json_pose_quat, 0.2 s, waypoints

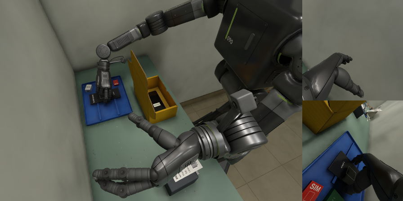R 593 -174 22, 34 5 -94, -14 99 0, 82, tips 15 -2 124, 24 95 126, 6 95 125, -10 40 66, -22 39 59. L 490 308 407, 84 -54 -6, -54 -84 0, 96, tips 15 12 123, 21 -106 124, 4 -106 125, -13 -107 122, -28 -104 102. Base. Camera 457 438 676, -12 -62 -77, -98 19 0
{"right": {"position": [0.593, -0.174, 0.022], "rotation": [0.171, -0.070, 0.983, 0.013], "gripper": 0.082, "thumb": [0.015, -0.002, 0.124], "index": [0.024, 0.095, 0.126], "middle": [0.006, 0.095, 0.125], "ring": [-0.010, 0.040, 0.066], "little": [-0.022, 0.039, 0.059]}, "left": {"position": [0.490, 0.308, 0.407], "rotation": [0.193, 0.699, -0.203, 0.658], "gripper": 0.096, "thumb": [0.015, 0.012, 0.123], "index": [0.021, -0.106, 0.124], "middle": [0.004, -0.106, 0.125], "ring": [-0.013, -0.107, 0.122], "little": [-0.028, -0.104, 0.102]}, "base": [0.000, 0.000, 0.000]}

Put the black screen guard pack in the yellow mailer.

{"right": {"position": [0.593, -0.173, 0.022], "gripper": 0.071, "thumb": [0.015, 0.005, 0.125], "index": [0.024, 0.091, 0.126], "middle": [0.006, 0.090, 0.125], "little": [-0.021, 0.039, 0.059]}}
